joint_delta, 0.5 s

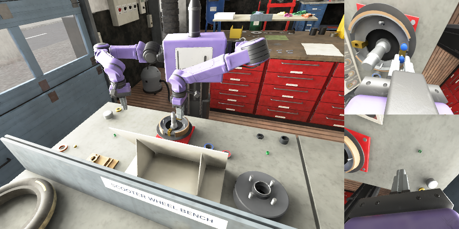R joints 164 86 19 129 -49 -111 -121, 378 -340 173, 0 0 -100, 30 -95 0, 0. L joints 108 7 69 111 -57 -79 18, 334 -58 99, 0 0 -100, -97 22 0, 15. Torso joints 820. Base. Camera 1104 50 672, -79 -16 -59, -15 99 -7

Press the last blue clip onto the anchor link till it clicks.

R495492500496498511492500 L470493484490463513501485 B500500500
